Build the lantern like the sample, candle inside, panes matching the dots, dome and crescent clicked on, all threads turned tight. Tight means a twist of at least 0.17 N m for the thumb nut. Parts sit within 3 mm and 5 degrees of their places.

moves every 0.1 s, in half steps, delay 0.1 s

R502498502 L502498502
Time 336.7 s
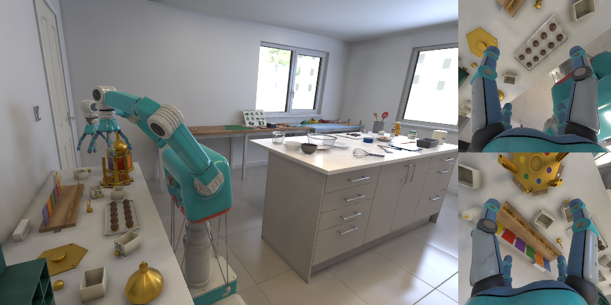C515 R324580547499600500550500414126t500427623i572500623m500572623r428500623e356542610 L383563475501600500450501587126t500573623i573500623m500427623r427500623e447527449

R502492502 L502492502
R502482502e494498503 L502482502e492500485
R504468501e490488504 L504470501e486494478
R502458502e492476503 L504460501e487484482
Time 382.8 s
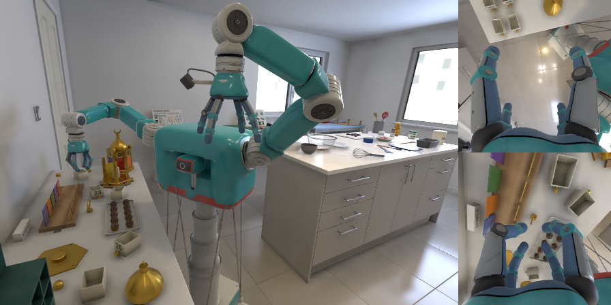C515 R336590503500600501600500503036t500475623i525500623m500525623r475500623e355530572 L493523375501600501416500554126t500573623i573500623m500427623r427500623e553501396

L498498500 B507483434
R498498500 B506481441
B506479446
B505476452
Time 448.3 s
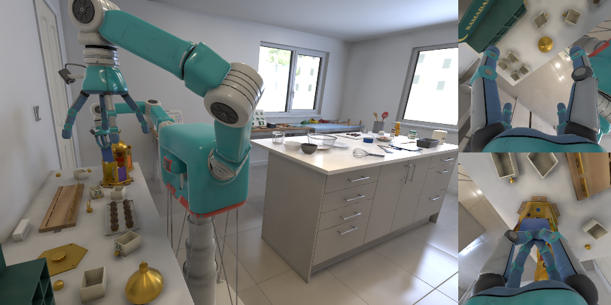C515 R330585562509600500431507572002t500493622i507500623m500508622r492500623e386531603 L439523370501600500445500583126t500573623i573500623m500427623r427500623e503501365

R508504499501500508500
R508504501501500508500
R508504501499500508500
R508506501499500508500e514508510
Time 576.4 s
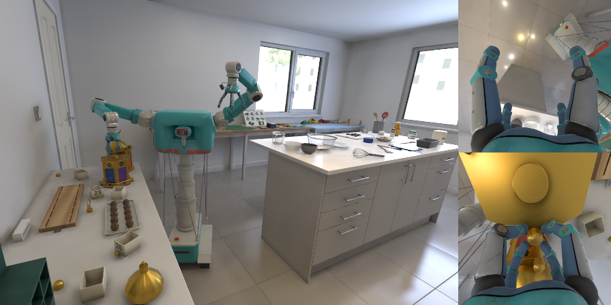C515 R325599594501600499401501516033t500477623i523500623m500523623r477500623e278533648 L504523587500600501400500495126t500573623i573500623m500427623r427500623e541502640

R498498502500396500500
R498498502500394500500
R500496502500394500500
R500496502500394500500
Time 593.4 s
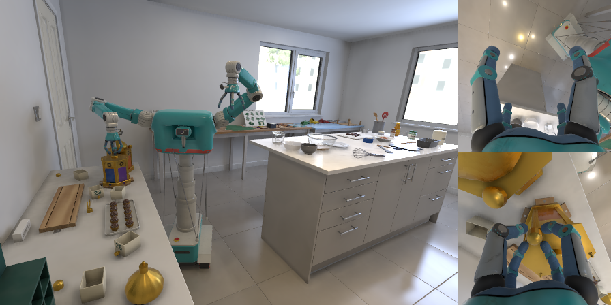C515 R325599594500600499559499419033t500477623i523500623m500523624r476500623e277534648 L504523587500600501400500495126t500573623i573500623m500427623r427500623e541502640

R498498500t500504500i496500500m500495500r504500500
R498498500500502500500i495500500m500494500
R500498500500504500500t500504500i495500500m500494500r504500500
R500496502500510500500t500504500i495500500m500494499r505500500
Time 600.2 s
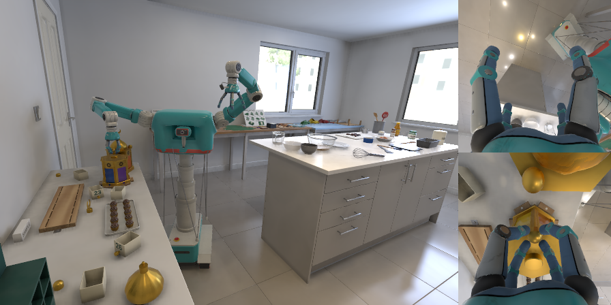C515 R325597594501600500596499472027t500480622i520500623m500520623r481500622e278533648 L504523587500600501400500495126t500573623i573500623m500427623r427500623e541502640

R498432500500500502500t500495501i506500500m500506500
R484420500t500497501
R465420499498500502500i501500500
R438460502498500502500r499500500
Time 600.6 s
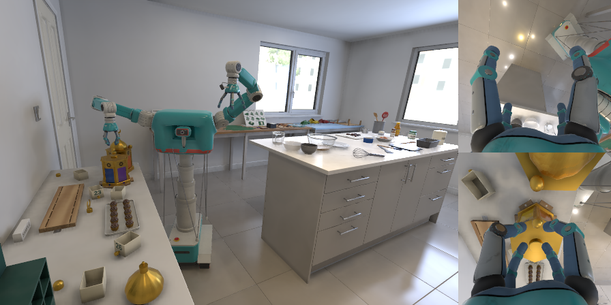C515 R321581593500600499596500472040t500473623i527500623m500527623r474500623e278530652 L504523587500600501400500495126t500573623i573500623m500427623r427500623e541502640

R415506501
R405536501498500502500
R407544500499500504500
R409548502499500504500
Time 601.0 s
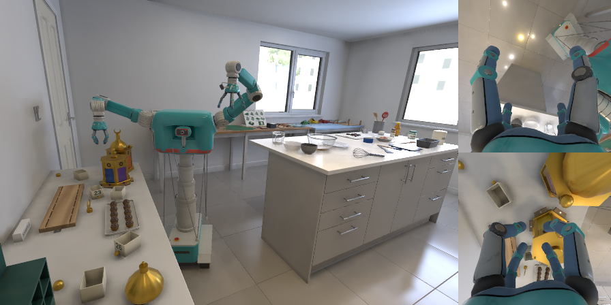C515 R302586593498600499596502472041t500473623i527500623m500527623r473500623e277530662 L504523587500600501400500495126t500573623i573500623m500427623r427500623e541502640

R411550500499500504500
R411550500
R411550500499500504500
R411550502
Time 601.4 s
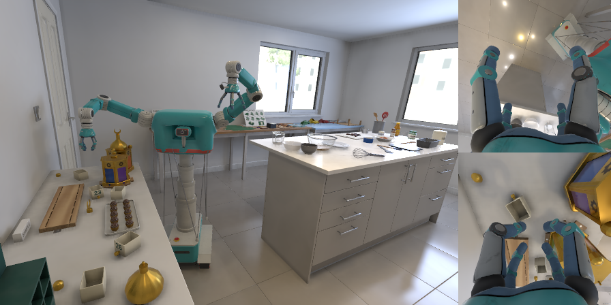C515 R282598593496600498596504472041t500473623i527500623m500527623r473500623e277530665 L504523587500600501400500495126t500573623i573500623m500427623r427500623e541502640

R411550502498500502500
R411550500496500503500
R413550499499500504500
R413548501499500504500
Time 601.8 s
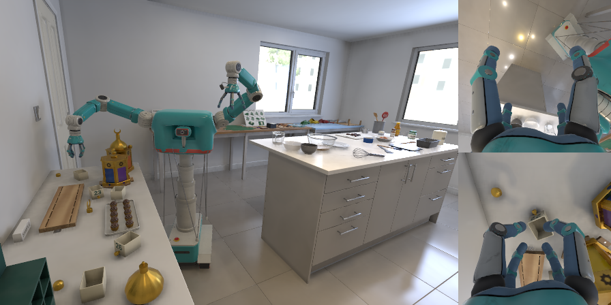C515 R262610592494600497596505472041t500473623i527500623m500527623r473500623e277532662 L504523587500600501400500495126t500573623i573500623m500427623r427500623e541502640

R413548499
R411550500498500502500
R415550501499500504500
R427546501
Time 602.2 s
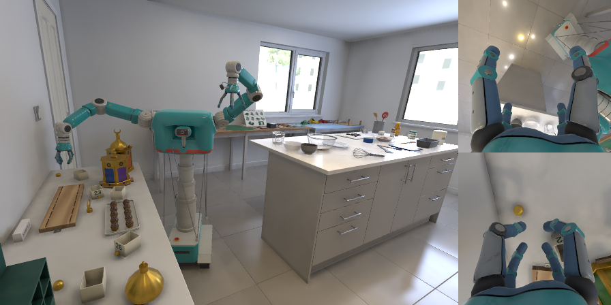C515 R242621592492600496596507472041t500473623i527500623m500527623r473500623e276537653 L504523587500600501400500495126t500573623i573500623m500427623r427500623e541502640

R441540501498500502500e500526460
R462532502
R482520499
R492512501500500502500
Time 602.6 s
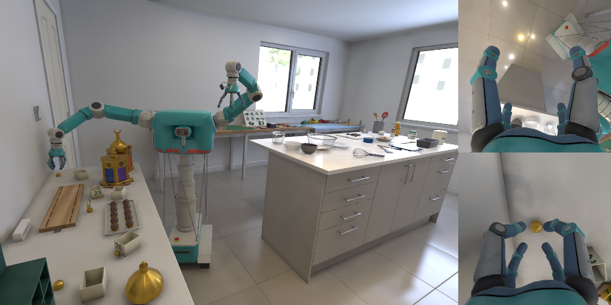C515 R233629592491599495596507472041t500473623i527500623m500527623r473500623e276542647 L504523587500600501400500495126t500573623i573500623m500427623r427500623e541502640

hold
R498498502
R500498502
hold
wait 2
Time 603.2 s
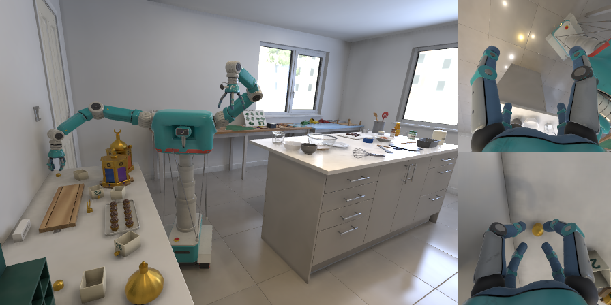C515 R233630592490599495596508472041t500473623i527500623m500527623r473500623e276542646 L504523587500600501400500495126t500573623i573500623m500427623r427500623e541502640

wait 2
R504500497t500505500i496500500m500495500r505500500
R505506493500498500500
R507516493t500505500i496500500r505500500
R507522493498498498500t500505500i496500500m500495500r505500500
R505526495t500505500i496500500m500495500r505500500
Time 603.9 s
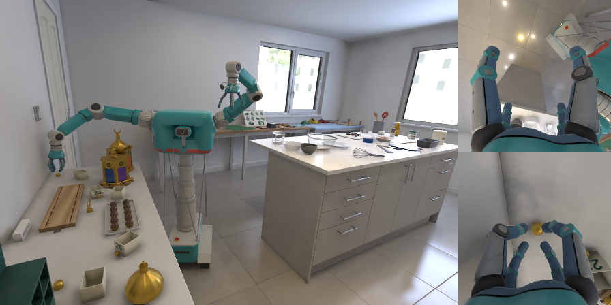C515 R234632590491599495596508473031t500478623i524500623m500522623r478500623e276544645 L504523587500600501400500495126t500573623i573500623m500427623r427500623e541502640

R502526500t500505500i496500500m500495500r505500500
R500522502t500505500i496500500m500495500r505500500
R500514502t500505500i496500500m500495500r505500500
Rt500502500i496500500m500499500r505500500
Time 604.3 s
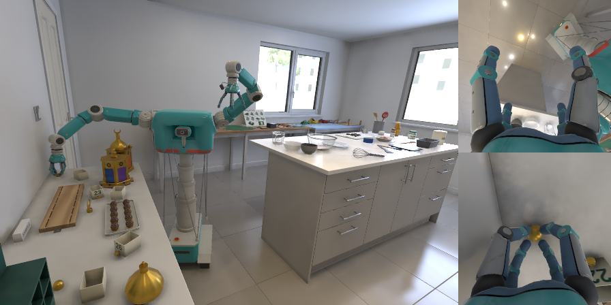C515 R234638590491599494596507474020t500484623i519500623m500518623r483500623e276547643 L504523587500600501400500495126t500573623i573500623m500427623r427500623e541502640

R500502502t500500499i501500500
Rt500505498i495500498m500493497r506500497
Rt500508496i490500495m500488494r510500494
Rt500511495i486500493m500485492r513500492
Rt500510496i488500495m500486494r512500494
R505502503t500506497i493500497m500491497r506500497
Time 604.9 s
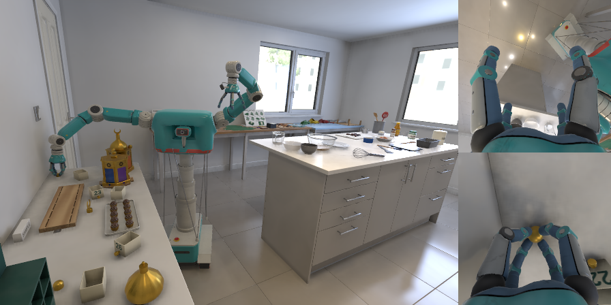C515 R234638590491599494596507474017t500485623i517500622m500516622r486500622e276547643 L505523587500600501400500495126t500573623i573500623m500427623r427500623e541502640

R511502506
R518502511t500506497
R520502513
R518502511
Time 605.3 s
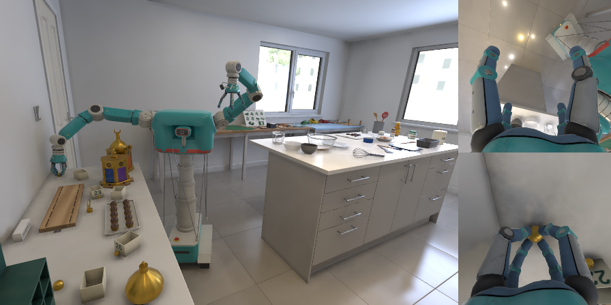C515 R237638591491599494596507474018t500485623i517500622m500516623r486500622e275545645 L504523587500600501400500495126t500573623i573500623m500427623r427500623e541502640

R514502510
R509504507
hold
hold
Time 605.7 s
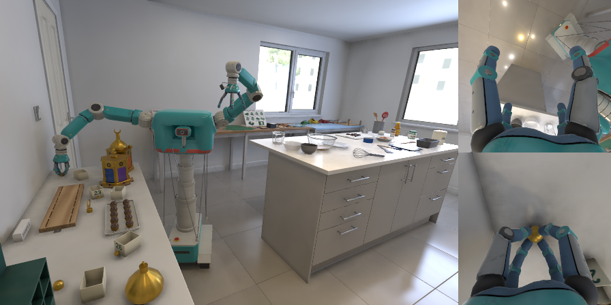C515 R239638592491599494596507473018t500485623i517500622m500516623r486500622e275544647 L504523587500600501400500495126t500573623i573500623m500427623r427500623e541502640

hold
R500502502t500503499i497500499m500495498r503500499
Rt500499500i499500500m500499500r500500501
R502502502504500497500t500498500i501500500m500502500r498500500
R502502500505498493500t500497500i503500500m500503500r497500500
R500504500507498491500t500496500i504500500m500504500r496500500
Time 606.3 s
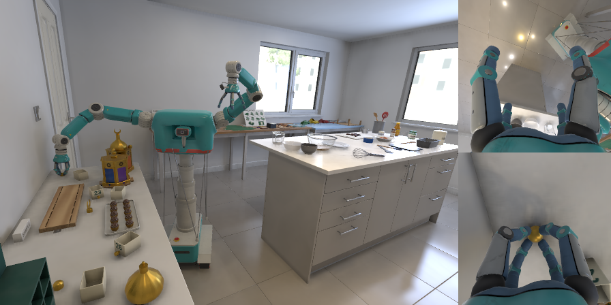C515 R239638593493600496596506474022t500483623i519500623m500518623r484500622e275544646 L504523587500600501400500495126t500573623i573500623m500427623r427500623e541502640

R498504500506500489500t500491500i509500500m500508500r491500500
R500502500505500491500t500491500i510500500m500508500r488500500
R500498500503500493500i505500501r491500501
hold
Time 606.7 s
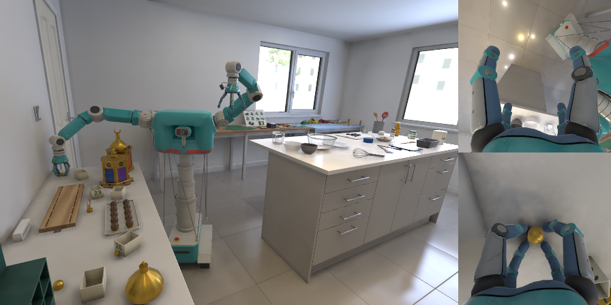C515 R239639593500600500597500474039t500473623i528500623m500526623r474500623e276547642 L504523587500600501400500495126t500573623i573500623m500427623r427500623e541502640

R500498500i499500500r499500500
hold
R500498502502500500500
hold
R500498500500500500500
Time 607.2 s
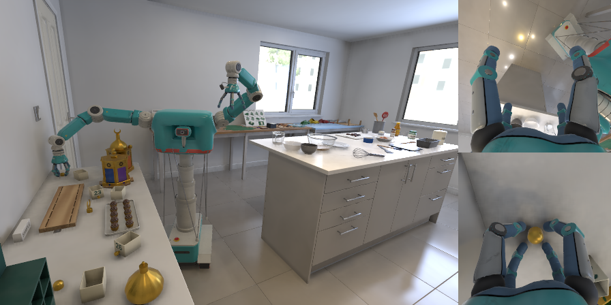C515 R239639593500600501597500474041t500472623i527500623m500527623r473500623e276548642 L504523587500600501400500495126t500573623i573500623m500427623r427500623e541502640

hold
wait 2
R501496504498500500500t500505500i496500500m500494500r504500500
R499496506
Rt500505500i496500501m500494500r504500501
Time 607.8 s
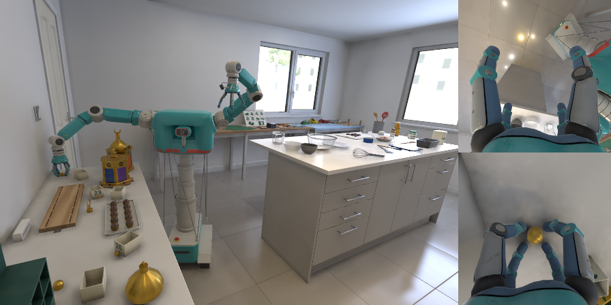C515 R239639593500600500597500474035t500476623i525500623m500524624r475500623e276547643 L504523587500600501400500495126t500573623i573500623m500427623r427500623e541502640

Rt500505499i496500500m500494499r504500500
Rt500505500i495500500m500494500r505500500
Rt500505500i494500500m500494500r506500500
Rt500504500i495500500m500495500r505500500
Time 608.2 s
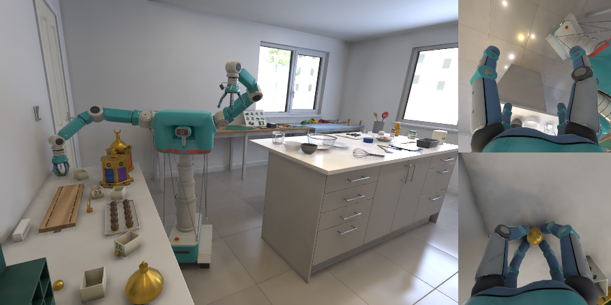C515 R239639593500600500597500474023t500481623i520500623m500518624r480500623e276547643 L504523587500600501400500495126t500573623i573500623m500427623r427500623e541502640

Rt500501500i495500500m500499500r505500500
Rr501500500
Rt500504498i494500497m500492497r506500497
Rt500508496i490500495m500487494r511500495
R500496500t500511495i486500493m500484492r514500493
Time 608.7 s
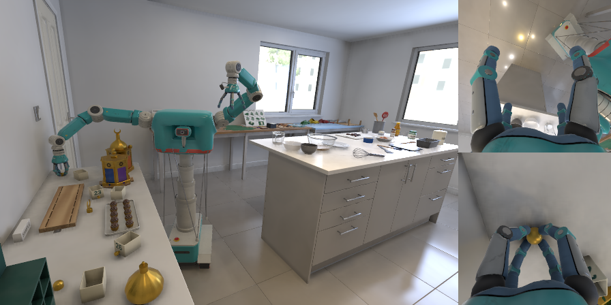C515 R239639593500600500597500474021t500482623i517500624m500517624r483500623e276547643 L504523587500600501400500495126t500573623i573500623m500427623r427500623e541502640

R502486500500496500500
R506474499500490500500t500509496i487500494
R514466498500484500500
R521464495500476500500
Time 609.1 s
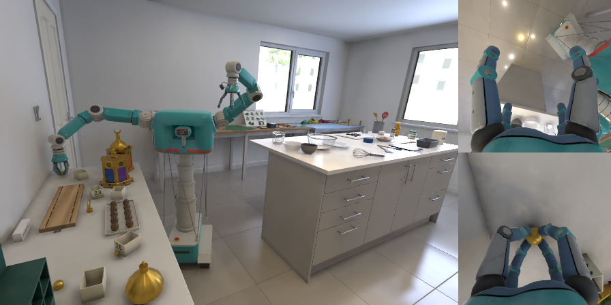C515 R240635593500600500598500479019t500483623i516500623m500516623r483500623e276544645 L504523587500600501400500495126t500573623i573500623m500427623r427500623e541502640

R529466491500470500500
R531468491500466500500
R531472489500464500500
R531474489500464500500
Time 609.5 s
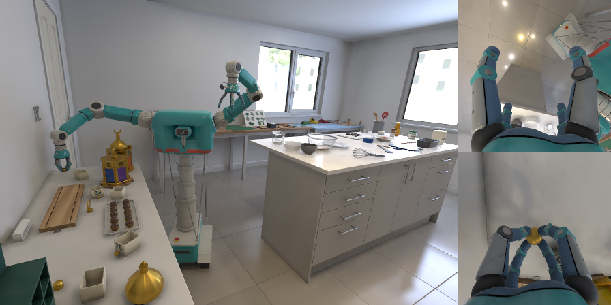C515 R246628591500600500600500503019t500483623i516500623m500516623r483500623e276540648 L504523587500600501400500495126t500573623i573500623m500427623r427500623e541502640

R531476491500464498500
R531476491500464498500
R531478491500462500500
R531478491500462500500
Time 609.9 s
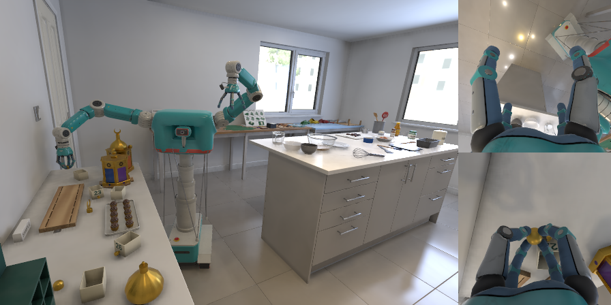C515 R253624588500600500595500531019t500483623i516500623m500516623r483500623e276538650 L504523587500600501400500495126t500573623i573500623m500427623r427500623e541502640

R531476491500464500500
R531476489500464500500
R531478489500464498500
R529478491500464498500
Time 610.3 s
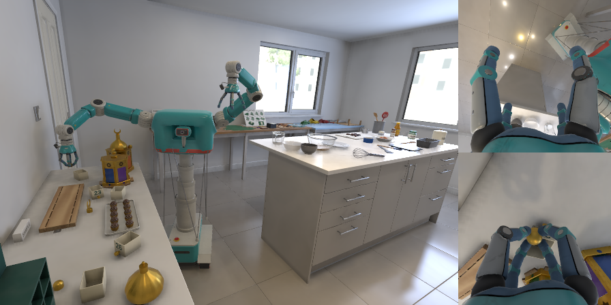C515 R260619586500600500583500556019t500483623i516500623m500516623r483500623e276537651 L504523587500600501400500495126t500573623i573500623m500427623r427500623e541502640

R529476491500464500500
R531476491500464500500
R531476491500464500500
R531478491500464500500
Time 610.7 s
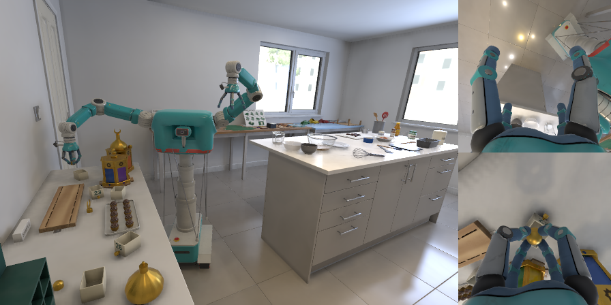C515 R267615584500600500564500577019t500483623i516500623m500516623r483500623e276536652 L504523587500600501400500495126t500573623i573500623m500427623r427500623e541502640

R529478491500464500500
R529476489500464500500
R531476489500464498500
R531478491500464498500
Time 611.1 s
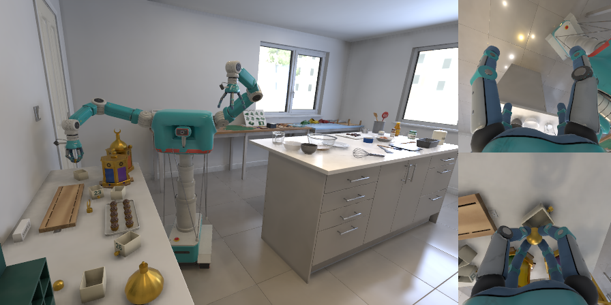C515 R273610581500600500540500592019t500483623i516500623m500516623r483500623e276535651 L504523587500600501400500495126t500573623i573500623m500427623r427500623e541502640

R531478491500464500500
R531476491500462500500
R531476491500462500500
R531478491500464500500
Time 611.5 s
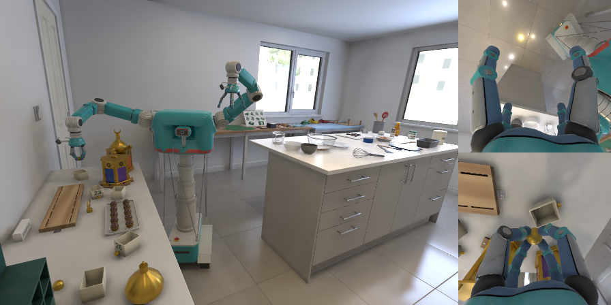C515 R280605579500600500513500599019t500483623i516500623m500516623r483500623e277535650 L504523587500600501400500495126t500573623i573500623m500427623r427500623e541502640

R529478491500464500500
R531478489500464500500
R531476489500464500500
R531476491500464498500e504492489
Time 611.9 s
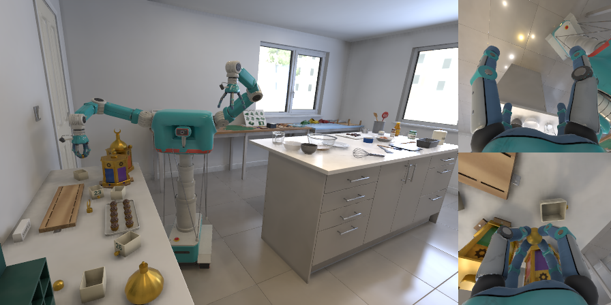C515 R287601577500600500485500599019t500483623i516500623m500516623r483500623e277535648 L504523587500600501400500495126t500573623i573500623m500427623r427500623e541502640

R531478491500464498500
R531478491500464500500
R531480491500464500500
R531478489500464500500
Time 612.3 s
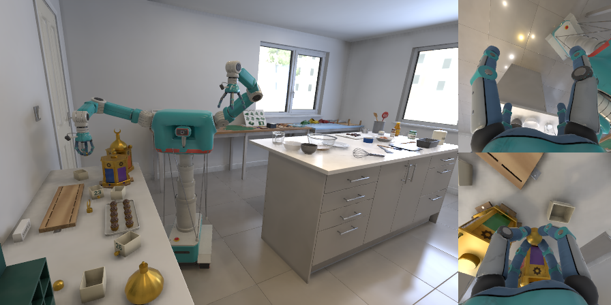C515 R294597575500600500458500591019t500483623i516500623m500516623r483500623e278534645 L504523587500600501400500495126t500573623i573500623m500427623r427500623e541502640

R533480491500464500500
R533482491500464500500
R533484489500464500500
R535486489500464500500
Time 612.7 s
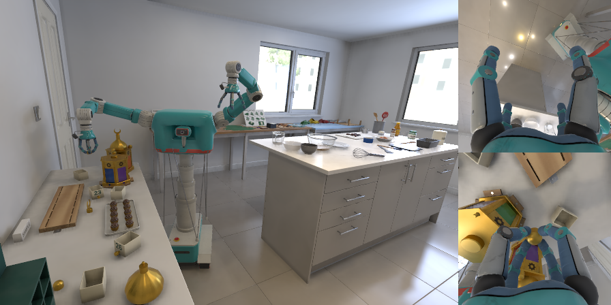C515 R301593573500600500435500576019t500483623i516500623m500516623r483500623e279534641 L504523587500600501400500495126t500573623i573500623m500427623r427500623e541502640

R535488491500464500500
R535490491500462498500
R535492489500462498500
R537496488500464500500
